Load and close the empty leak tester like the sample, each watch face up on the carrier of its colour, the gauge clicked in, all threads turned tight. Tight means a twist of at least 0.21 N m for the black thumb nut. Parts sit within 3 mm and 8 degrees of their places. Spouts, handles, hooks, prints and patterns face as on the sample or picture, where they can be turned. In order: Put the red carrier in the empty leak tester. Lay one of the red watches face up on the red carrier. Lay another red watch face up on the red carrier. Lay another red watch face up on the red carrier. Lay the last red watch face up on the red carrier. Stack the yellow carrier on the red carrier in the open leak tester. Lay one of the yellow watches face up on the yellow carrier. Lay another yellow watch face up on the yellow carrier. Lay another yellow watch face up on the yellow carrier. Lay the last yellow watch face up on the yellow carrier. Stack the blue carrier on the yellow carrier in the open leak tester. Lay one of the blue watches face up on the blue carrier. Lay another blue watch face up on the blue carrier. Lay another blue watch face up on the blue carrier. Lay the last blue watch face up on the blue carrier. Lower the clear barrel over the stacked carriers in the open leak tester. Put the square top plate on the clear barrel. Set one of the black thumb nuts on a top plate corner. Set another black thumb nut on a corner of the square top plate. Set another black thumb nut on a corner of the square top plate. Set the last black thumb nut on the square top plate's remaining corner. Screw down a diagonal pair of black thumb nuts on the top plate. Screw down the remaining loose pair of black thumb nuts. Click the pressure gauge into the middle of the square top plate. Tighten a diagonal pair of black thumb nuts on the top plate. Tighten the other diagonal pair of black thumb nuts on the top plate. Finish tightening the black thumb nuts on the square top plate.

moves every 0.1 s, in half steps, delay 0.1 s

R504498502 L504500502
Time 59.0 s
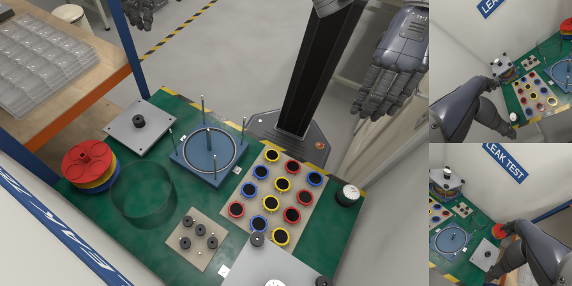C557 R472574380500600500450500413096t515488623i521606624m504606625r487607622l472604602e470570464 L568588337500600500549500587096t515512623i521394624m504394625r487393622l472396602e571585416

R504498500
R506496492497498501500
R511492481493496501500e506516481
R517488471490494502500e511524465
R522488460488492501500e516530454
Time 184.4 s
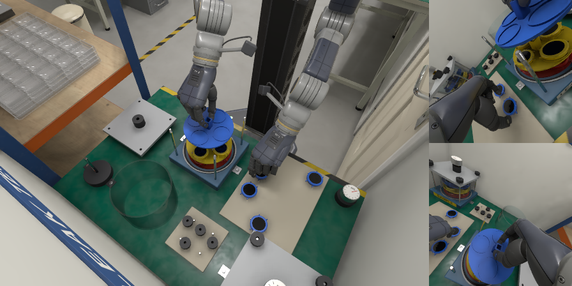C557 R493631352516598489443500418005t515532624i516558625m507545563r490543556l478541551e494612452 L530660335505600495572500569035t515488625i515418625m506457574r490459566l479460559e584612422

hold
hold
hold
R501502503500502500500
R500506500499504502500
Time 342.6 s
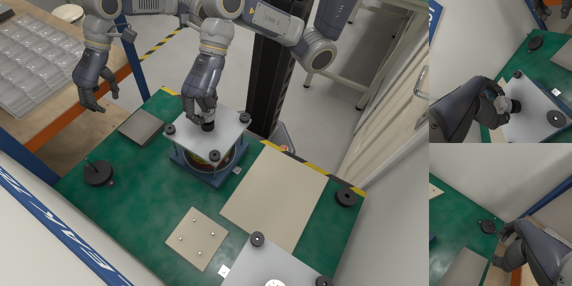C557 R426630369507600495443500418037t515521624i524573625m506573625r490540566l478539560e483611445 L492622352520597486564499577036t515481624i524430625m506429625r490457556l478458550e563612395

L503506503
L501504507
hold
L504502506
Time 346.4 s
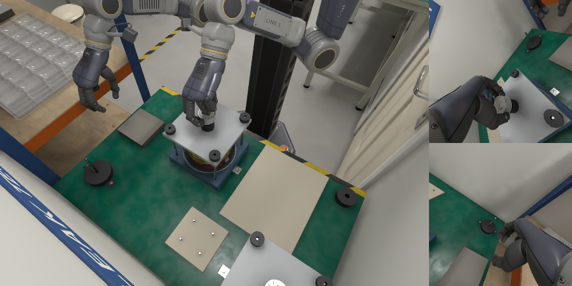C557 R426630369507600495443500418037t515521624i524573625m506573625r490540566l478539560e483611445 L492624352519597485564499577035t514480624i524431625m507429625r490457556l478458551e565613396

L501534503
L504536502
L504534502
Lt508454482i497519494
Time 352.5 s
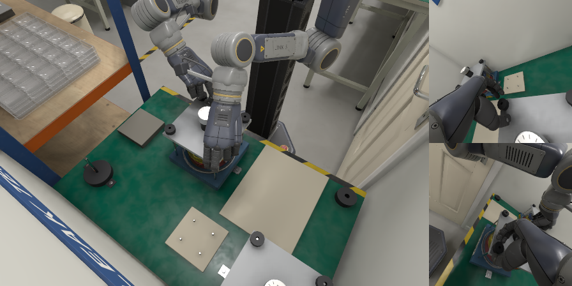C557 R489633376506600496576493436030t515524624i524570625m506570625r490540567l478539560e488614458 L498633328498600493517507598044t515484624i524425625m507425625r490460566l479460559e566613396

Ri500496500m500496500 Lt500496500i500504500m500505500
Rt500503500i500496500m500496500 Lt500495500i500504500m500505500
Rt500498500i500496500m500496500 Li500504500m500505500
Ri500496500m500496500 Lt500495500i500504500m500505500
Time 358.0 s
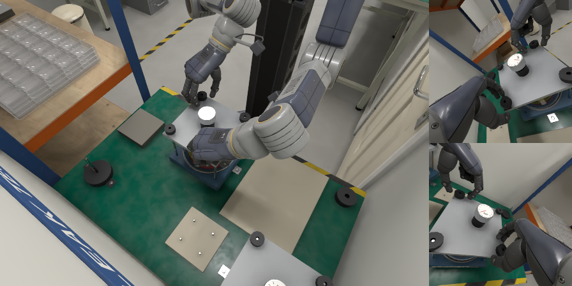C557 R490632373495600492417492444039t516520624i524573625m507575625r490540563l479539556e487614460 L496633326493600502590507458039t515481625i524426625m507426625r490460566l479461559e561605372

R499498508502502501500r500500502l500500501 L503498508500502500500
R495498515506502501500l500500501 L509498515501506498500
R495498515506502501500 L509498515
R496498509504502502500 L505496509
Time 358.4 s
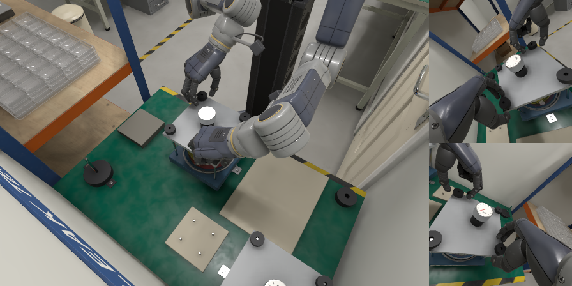C557 R490632375495600495417493445039t515520624i524573625m507574625r490540566l479539559e487614460 L497633327493600502590507456039t515481625i524426625m507426625r490460566l478461559e561605373

R498494504502496501500 L502492505502496501500
R499486502500486500500 L501486503502488501500
R497480501500476500500 L503480503500478500500
R496474498499470502500 L503474508500468500500
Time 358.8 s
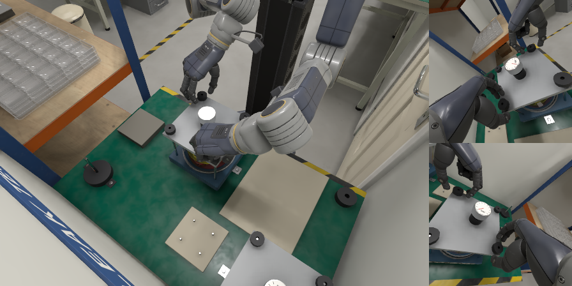C557 R489631376495600496419493441039t515520624i524573625m507574625r490540566l479539560e487614461 L498631328493600503591508459039t515481625i524426625m507426625r490460566l478461559e561606374

R494478493500466500500 L507476514500464500500
R490488487500464500500 L513486521500464500500
R484494482500464500500 L515496524500464500500
R483498479498464499500 L515500524500464500500
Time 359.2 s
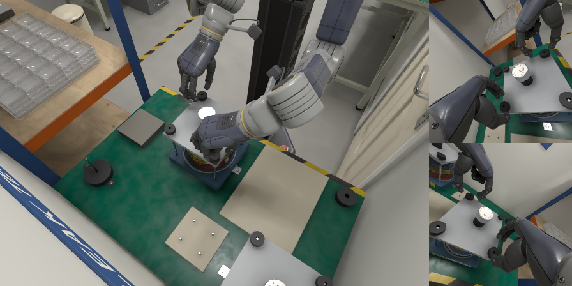C557 R488627374495600495437493423039t515520624i524573625m507574625r490540566l479539560e487614464 L499627330492600501598508484039t515481625i524426625m507426625r490460566l478461559e564609381

R484500477498464499500 L517500525500464500500
R486500478500464500500 L519498526500464500500
R484498477500464500500 L516498527500464500500
R483498479500462500500 L516500527500464500500
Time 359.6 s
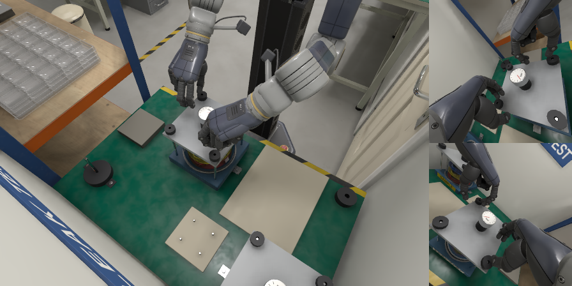C557 R484627368497600494460494409039t515520624i524573625m507574625r490540566l479539560e488614464 L503627335492600499599508512039t515481625i524426625m507426625r490460566l478461559e570613393

R483498479497462501500 L517500525500464500500
R483500479497464501500 L517500525500464500500
R485500480500464500500 L516500527500464500500
R486498478500464500500 L517500525500464500500
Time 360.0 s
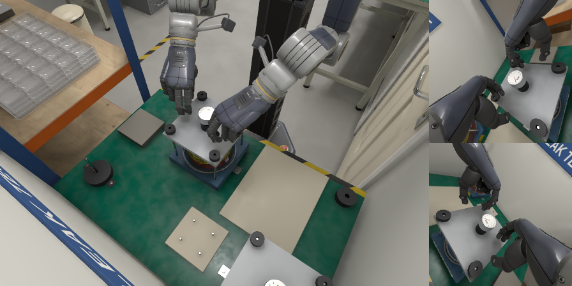C557 R480627363499600493487493401039t515520624i524573625m507574625r490540566l479539560e488614461 L507627341493600497592508538039t515481625i524426625m507426625r490460566l478461559e576614404

R484498477500464500500 L515498524500464500500
R483500479500464500500 L515500524501464498500
R485500480500464500500 L517500525501464498500
R485498480500464500500 L517498525500464500500
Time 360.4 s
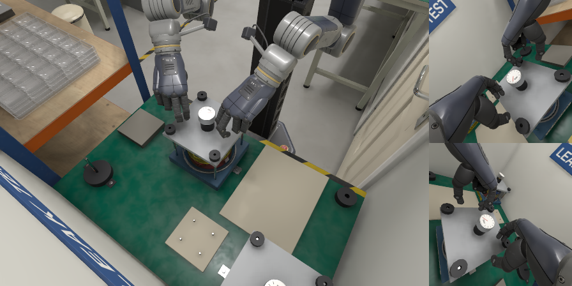C557 R477627358501600494514493401039t515520624i524573625m507574625r490540566l479539560e485613453 L510627346494600496578507562039t515481625i524426625m507426625r490460566l478461559e582613412

R485498480497464501500 L517498525500464500500
R485500480497464501500 L515500524500464500500
R485500480500464500500 L515500524500464500500
R484498477500464500500 L515500524500464500500
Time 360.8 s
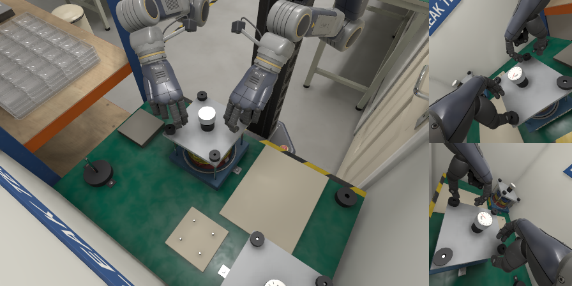C557 R473627353503600493541493409039t515520624i524573625m507574625r490540566l479539560e480611444 L514627351496600494558507581039t515481625i524426625m507426625r490460566l478461559e587612417

R485500480500464500500 L516504523500464500500
R488506484500464500500 L513510521500464500500
R491518490500466500500 L509518515500466500500
R497528497500470500500 L506526507500468500500
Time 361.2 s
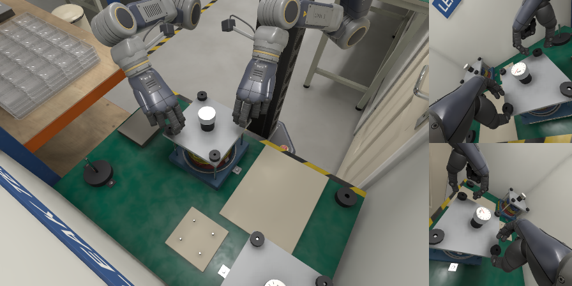C557 R470627348505600495564493424039t515520624i524573625m507574625r490540566l479539560e474606435 L517628355497600493534508594039t515481625i524426625m507426625r490460566l478461559e590611418

R500526500500478500500 L503526503500478500500
R500514500500488500500 L501516503500488500500
R501506503
R501500503
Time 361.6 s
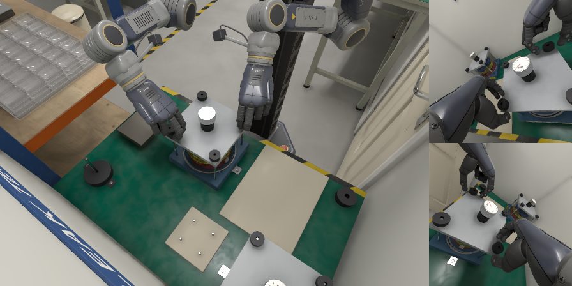C557 R470633347506600496576493436039t515520624i524573625m507574625r490540566l479539560e471604432 L517633356499600492517508598039t515481625i524426625m507426625r490460566l478461559e590611417

hold
hold
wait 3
R503498503
hold
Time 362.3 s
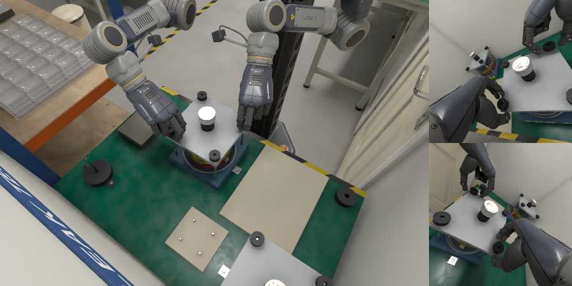C557 R470633348506600496576493436039t515520624i524573625m507574625r490540566l479539560e471604432 L517633356499600493517508598039t515481625i524426625m507426625r490460566l478461559e590611417

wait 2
Rt500505500i500496500m500496500 Lt500494500i500505500m500505500
hold
Rt500505500i500496500m500496500 Lt500495500i500505500m500505500
Rt500504500i500496500m500496500 Lt500495500i500505500m500505500
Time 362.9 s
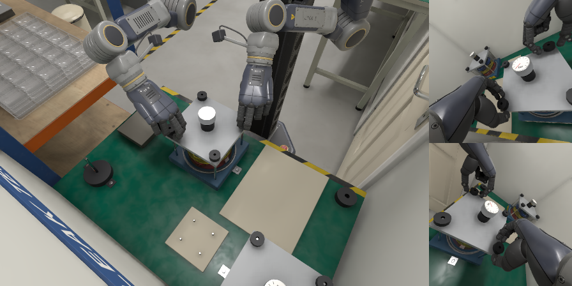C557 R470633348506600496576493436032t515523624i524570625m507571625r490540566l479539560e471604432 L517633356499600493517508598031t515476625i524430625m507430625r490460566l478461559e590611417

Rt500504500i500496500m500496500 Lt500495500i500505500m500505500
Rt500499500i500496500m500496500 Lt499500500i500505500m500505500
Ri500496500m500496500 Li500505500m500505500
Ri500496500m500496500 Lt500497500i500501500m500501500
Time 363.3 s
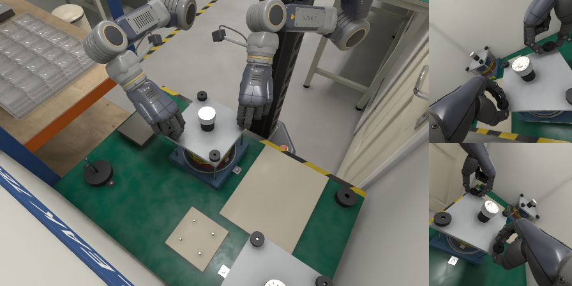C557 R470633348506600496576493436025t515526625i524566625m507566625r490540566l479539560e471604432 L517633356499600493517508598023t515474625i524435626m507435626r490460566l478461559e590611417

Ri500495500m499500500 Lt501488497i499503499m500503498r500500499l501500499
Ri500495500 Lt502480495i499506498m499506497r500500497l501500497
Rt500502500i500499500m500499500 Lt502477493i498509497m499509496
Rt500508499i499498499m500496499r500500499l500500499 Lt502479493r500500497l501500497
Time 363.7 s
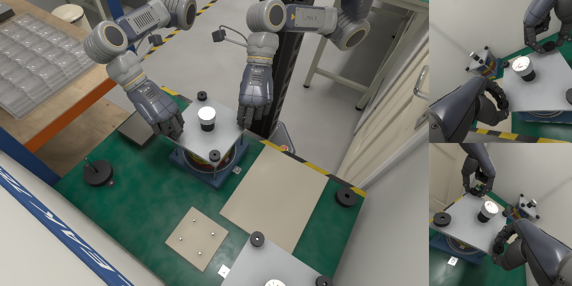C557 R470633348506600496576493436024t515524624i524561626m506565625r490540566l479539560e471604432 L518633356499600493517507598021t515472625i524436626m506437625r490460565l479461558e590611417

Rt500510498i499496498m500495498r500500497l501500497 Lt502479493i498511496m500510496r500500497
Rt500510498i499495498m500495498 Lr500500497l500500498
R499498502499508502500t501511497i499494498m500494498r500500497l501501497 L502498501500508500500r500500497l500500498
R499498502499542502500t501513497i499493498m500493498r500500497l501501497 L502500501500542500500
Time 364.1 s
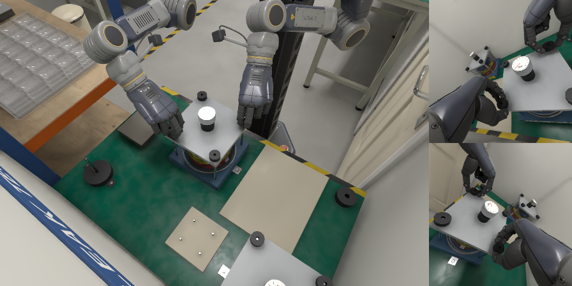C557 R470633348506600496576493436021t515526624i524561625m506564625r490540563l479539557e471604432 L517633356499600493517507598020t515472624i523436625m506437625r490460561l479461555e590611417

R502498501500576500500 L501500503500576500500i499510497r500499497l500499498
R501498503498588499500t501515496i499492497m499492497r500500497l500500498 L501498503500588500500
R499500502497588501500l500500498 L501498503500588500500
R499500502500588500500t502517495i498492497m499490496r500501497l500500498 L501498503500588500500t499479494m500508497r499499499l500499499
